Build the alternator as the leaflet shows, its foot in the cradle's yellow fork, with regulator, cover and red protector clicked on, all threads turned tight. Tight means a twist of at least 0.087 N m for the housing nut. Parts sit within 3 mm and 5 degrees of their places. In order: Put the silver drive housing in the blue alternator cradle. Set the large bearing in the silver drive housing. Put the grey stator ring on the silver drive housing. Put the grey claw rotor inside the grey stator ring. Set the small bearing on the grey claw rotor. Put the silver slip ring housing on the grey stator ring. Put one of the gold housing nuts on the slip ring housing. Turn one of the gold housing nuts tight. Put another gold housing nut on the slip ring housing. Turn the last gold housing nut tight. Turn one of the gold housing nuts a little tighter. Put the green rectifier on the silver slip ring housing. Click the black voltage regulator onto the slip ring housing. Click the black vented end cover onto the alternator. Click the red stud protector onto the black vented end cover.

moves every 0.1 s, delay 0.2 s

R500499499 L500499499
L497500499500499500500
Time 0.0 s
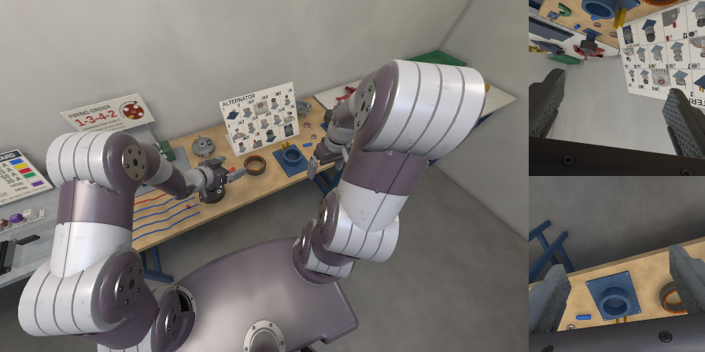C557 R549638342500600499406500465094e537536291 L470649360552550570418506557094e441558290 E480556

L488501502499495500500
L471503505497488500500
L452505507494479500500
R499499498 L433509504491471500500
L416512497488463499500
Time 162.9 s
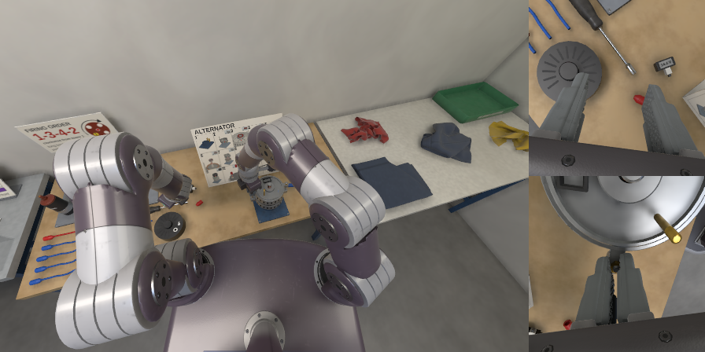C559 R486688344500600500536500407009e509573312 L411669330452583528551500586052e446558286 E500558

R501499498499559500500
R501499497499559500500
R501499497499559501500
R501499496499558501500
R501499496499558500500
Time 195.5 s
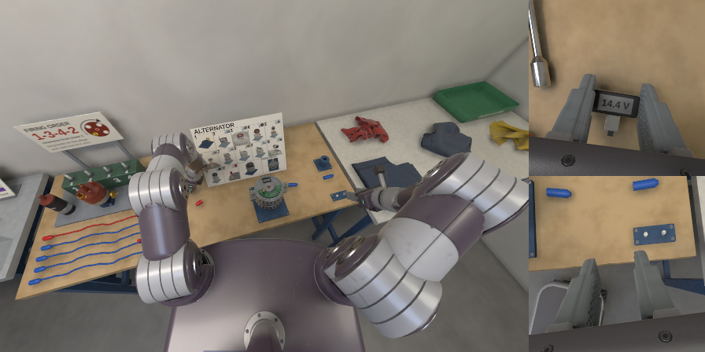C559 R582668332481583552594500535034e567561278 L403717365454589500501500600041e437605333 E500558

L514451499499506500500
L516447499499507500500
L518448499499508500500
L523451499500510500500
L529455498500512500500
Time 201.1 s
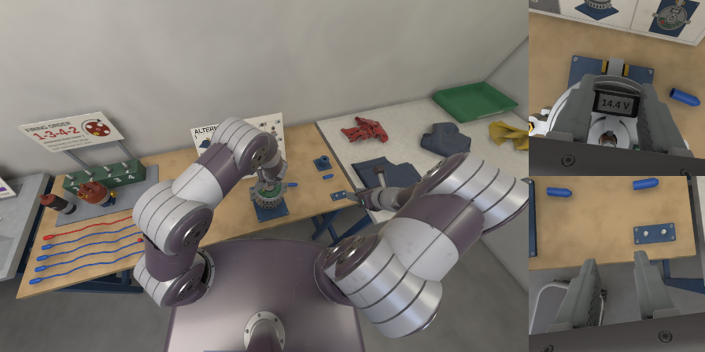C558 R582668333481583552594500535034e567561280 L500683363487588545596500528041e488573310 E500558

hold
L499511499
L499507499
L499502499
L499499499
L499498499
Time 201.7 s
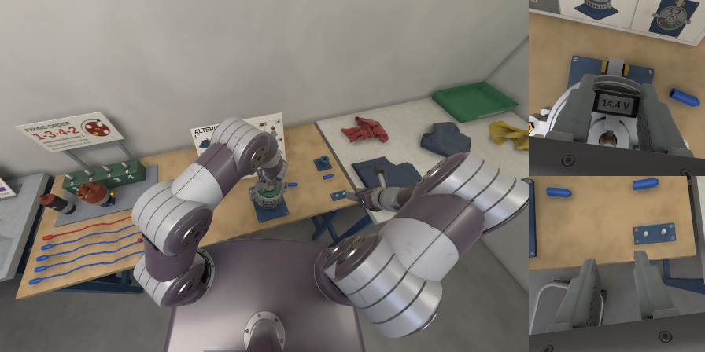C558 R582668333480583552594500535034e566561279 L500682363487588545596500528041e488572309 E500558

hold
hold
L499498499499500500510
hold
hold
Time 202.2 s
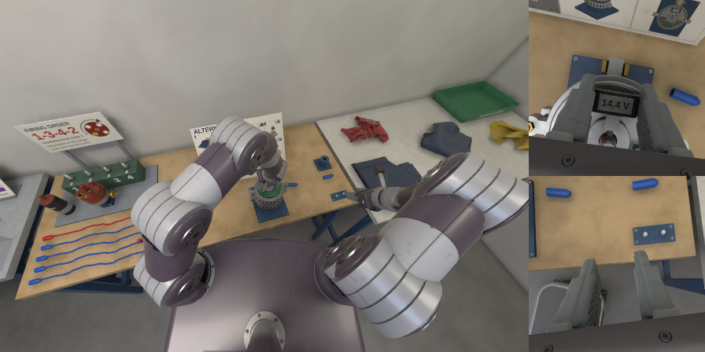C559 R582668333480583552594500535034e566561279 L500682362487589544596500528041e487572308 E500558

hold
hold
hold
L498486499
L495474498501499500500
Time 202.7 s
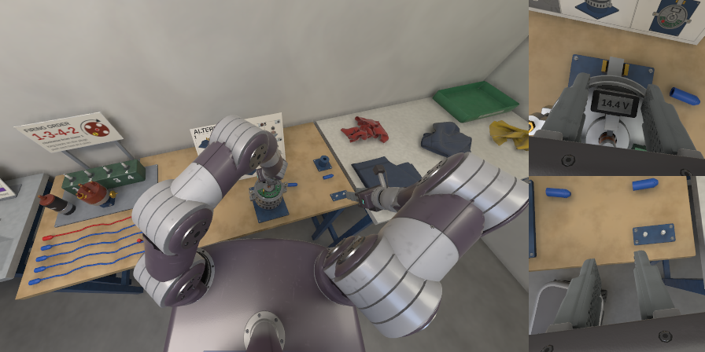C559 R582668333480583552594500535034e566561279 L500682362487589543596500528051e487571308 E500558

L484469493501496500500
L471471487501493500503
L458481483501490501500
L449493479501487501500
L446499477502486502500
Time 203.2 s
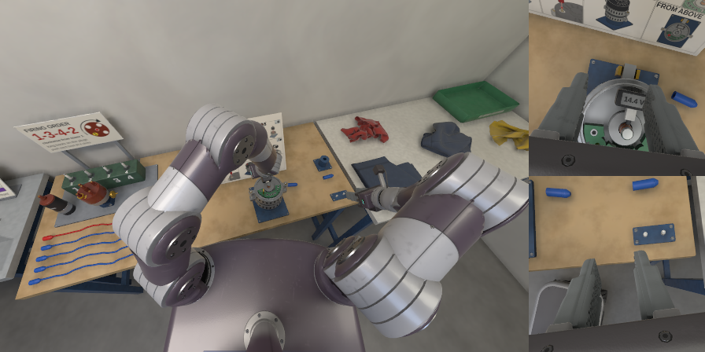C559 R582668333480583552594500535034e566561279 L492669359484588544594500535054e481561303 E500558

L445500477502486502500
L445500476501485502500
L445500476501484502500
L445500476502483502500
L445500476502482502503
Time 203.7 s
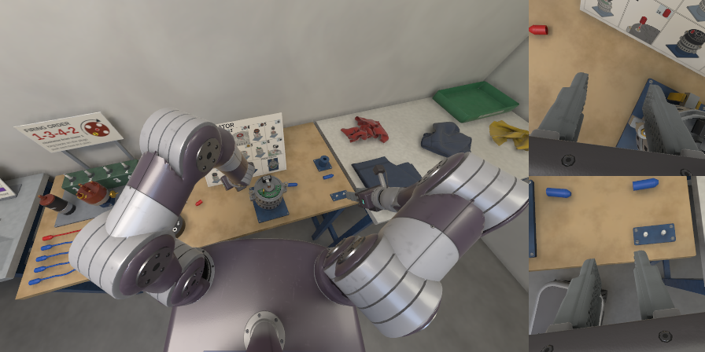C559 R582668333480583552594500535034e566561279 L464669347472587541582500557054e469557296 E500558

L446500476501481502500e482498497
L448499476501480502500
L450499477501480503500
L452500478500480503500
L454501478500480502500
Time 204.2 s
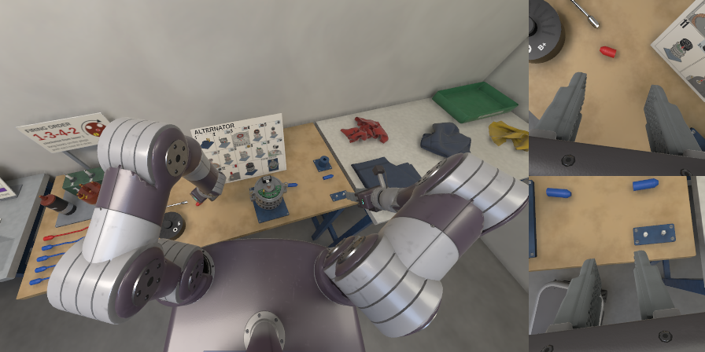C559 R582669333480583552594500535034e567562279 L433669334456585530556500583057e456556291 E500558

L455503478501480502500
L455508478501480503500
L456515479500480503500
L460526480500481503500
L464535481501483503500
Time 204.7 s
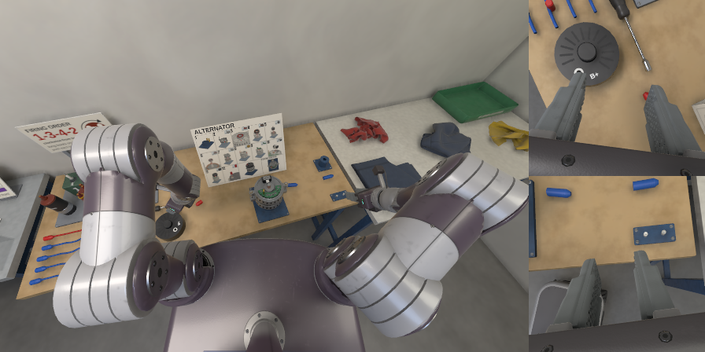C559 R582669333480583552594500535034e567562279 L412672324447583515526500596057e448558292 E500558

L471543485501486503500
L478546488500489502500
L485540491500492501500
L491530494501495501500
L496516496
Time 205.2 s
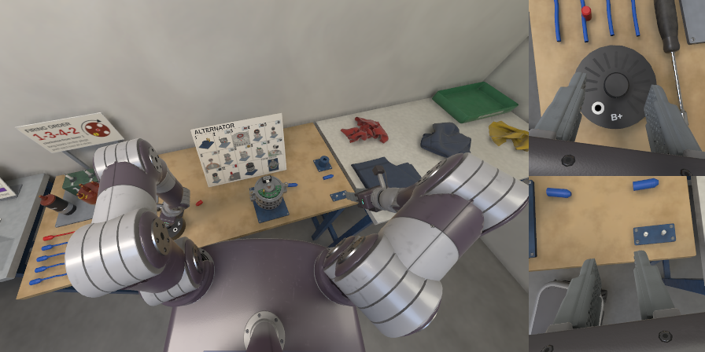C559 R582669333480583552594500535034e567562279 L395694315442581499499501600057e436580301 E500558

L499505498
hold
L500500499500500500500
hold
L499500501
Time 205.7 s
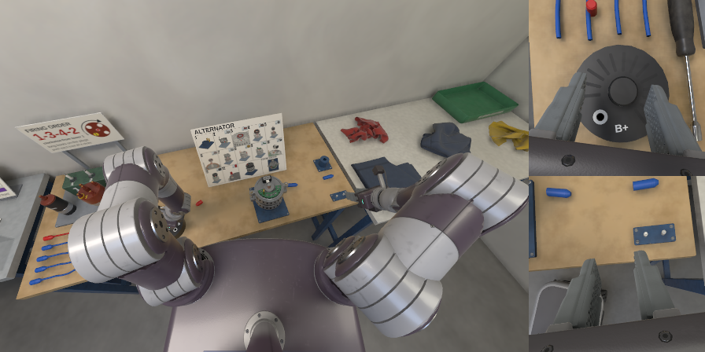C559 R582669333481583552594500535034e567562279 L394699315441581499497500600057e434585302 E500558

L495506503
L492513505e491513511
L491517505500499500500e489517514
L492518504
L495517503
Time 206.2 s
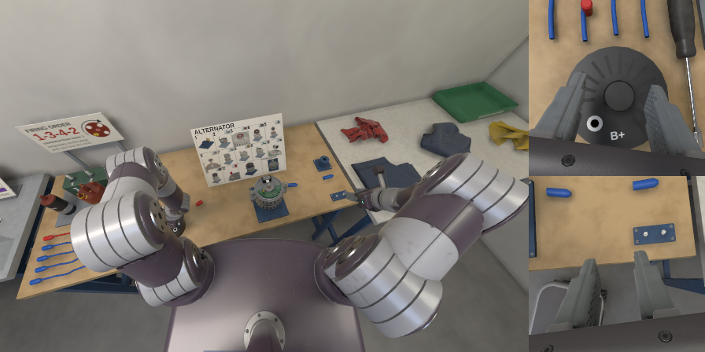C559 R582669333481583552594500535034e567562279 L391704317441581498497500600057e431589306 E500558

L498514500
L500508499
hold
hold
L500500499500500500460
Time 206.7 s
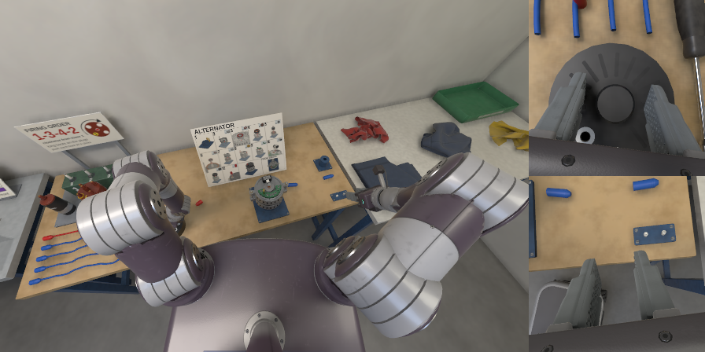C559 R582668333481583552594500535034e567561279 L390709317441581498496500600057e430595308 E500558

L500500499500500500460
L500499499500500500460
L500499499500500500490
L500499500500500500490
L500499500500500500490
hold
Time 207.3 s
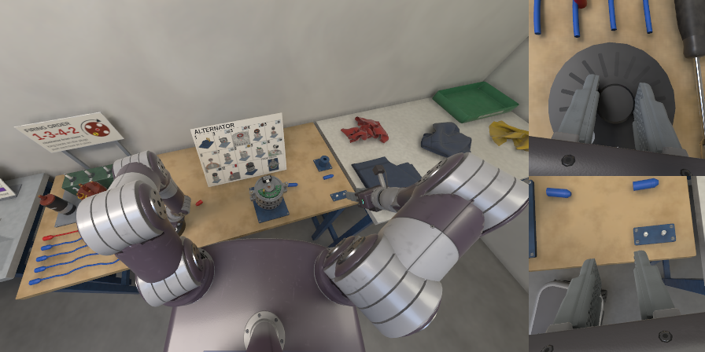C559 R582668333481583552594500535034e567561279 L390710317441581498496500600035e430595308 E500558

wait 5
L502499499
hold
hold
hold
L501487500
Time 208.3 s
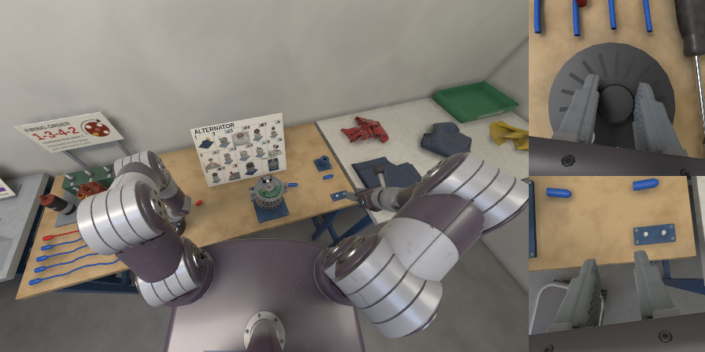C559 R582668333481583552594500535034e567561279 L390709317441581498496500600035e430595308 E500558

L502473501500502500500
L507461502500505500500
L512454502500508500500
L514450503500510500500
L515449504500511500500
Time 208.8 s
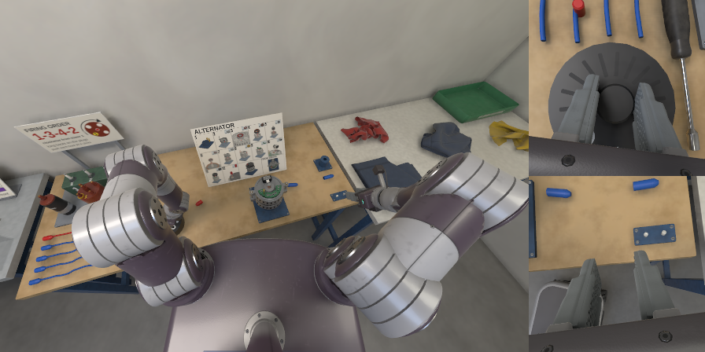C559 R582668333481583552594500535034e567561279 L392700318441581500500500600035e432585305 E500558

L516449505500512500500
L517450505499512500500
L522456506499514500500
L527464507500517500500
L530474507500518500500
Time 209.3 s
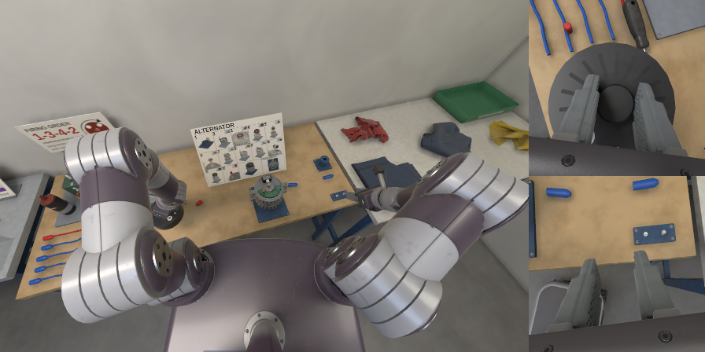C559 R582668333481583552594500535034e567561279 L400673320443581512521500598035e441561292 E500558

L532483508500519500500
L533490508500519500500
L533494508500519500500
L533497508500519499500
L535499509500519499500
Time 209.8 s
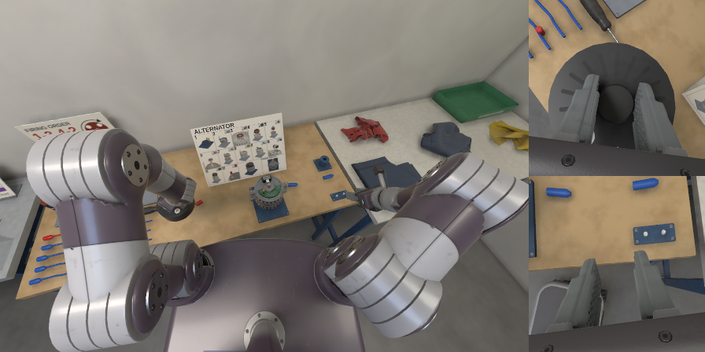C558 R582668333481583552594500535034e566561279 L417660325449581530551500586035e450550281 E500558

L536500508500519500500
L536500508500519500500
L537500508500519499500
L537500508500519499500
L538500507500519499500
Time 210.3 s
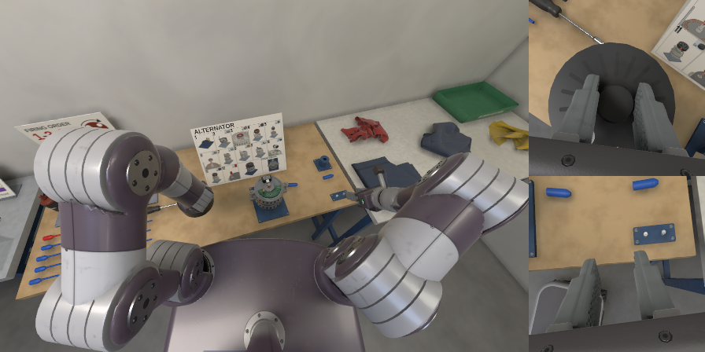C559 R582668333481583552594500535034e566561279 L437660330463580547579501561035e456548280 E500558

L539500507500520499500
L540499508500520499500
L541499508499519499500
L542500508499519500500
L541500507500519500500
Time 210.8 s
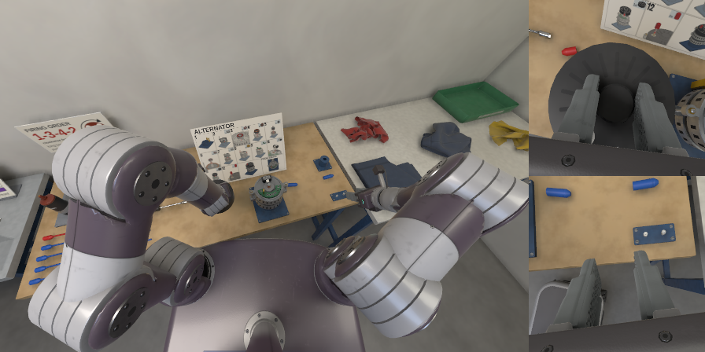C559 R582668333481583552594500535034e566561279 L458660334481581556595500531035e460549279 E500558

L536499506500517499500
L529499505500514499500
L517499502500508499500
L506499500
hold
